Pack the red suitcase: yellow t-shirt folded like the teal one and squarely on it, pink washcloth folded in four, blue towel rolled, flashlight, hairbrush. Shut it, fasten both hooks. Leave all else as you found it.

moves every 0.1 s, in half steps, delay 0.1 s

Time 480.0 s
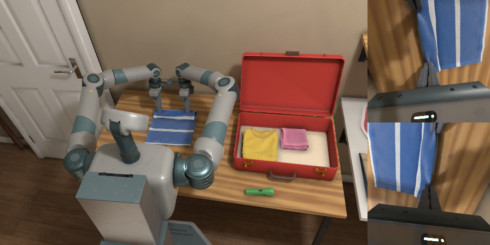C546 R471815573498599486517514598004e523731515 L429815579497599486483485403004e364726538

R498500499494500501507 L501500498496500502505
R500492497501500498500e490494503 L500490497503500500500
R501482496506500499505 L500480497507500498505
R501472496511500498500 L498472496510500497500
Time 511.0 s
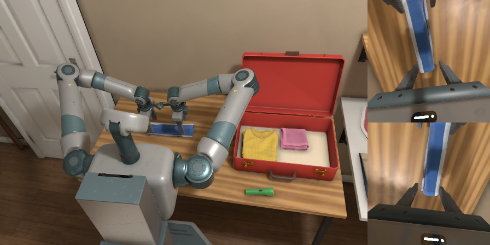C546 R466805536503599516517484597070e542713503 L424805542502599517482517403071e345703529

R501496521476500505500 L503496520475500503500
hold
hold
hold
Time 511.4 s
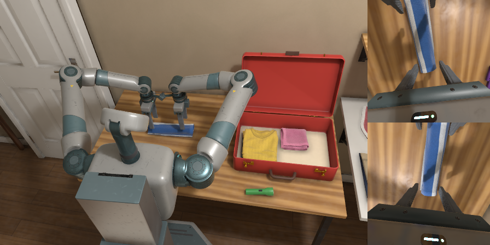C546 R466804540500600500517500599070e540716505 L424804546500600500483500402071e346707531

hold
hold
R476500505500498500507 L474490501
R454500508500498500513 L451480498
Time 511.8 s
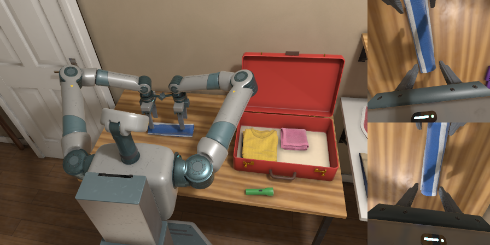C546 R466804540500600500517500599070e540716505 L424804545500600500483500402071e346707531

R436502512500496500500 L431470495e434486475
R433504512500496500507 L424468490e433484472
R442506511 L427468487e433484469
R451510508 L434468485
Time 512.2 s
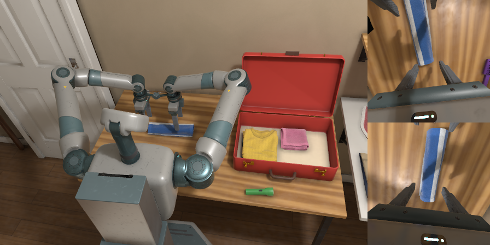C546 R458805542500600500515500599090e533717509 L415801545500600500483500402071e337705527

R460518507502498501500 L437468480
R465526506 L440466477
R469540504e467524517 L441464472
R475554503 L444462468
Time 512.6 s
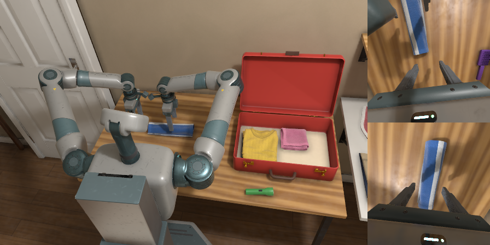C546 R450807544500600500514500599090e526719512 L404795543500600500482500402071e326703522

R479568504 L448462463
R486574502 L452464461
R492554501 L467474470
R496530499
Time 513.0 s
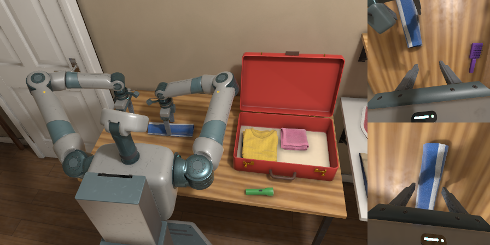C546 R446818545500600500514500599090e522725515 L395790537500600501483500402071e316701515

hold
hold
hold
hold
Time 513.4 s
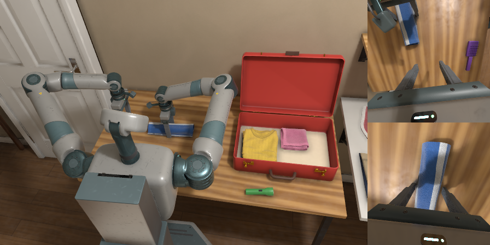C546 R445822545500600500514500599090e521727516 L393788535500600500483500402071e313701513

hold
hold
R502496497 L502496497e504494501
hold
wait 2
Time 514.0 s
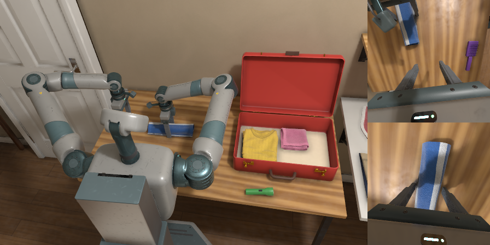C546 R445821545500600500514500599090e521727516 L393788535500600500483500402071e313700513

hold
R501498498500500500480
hold
hold
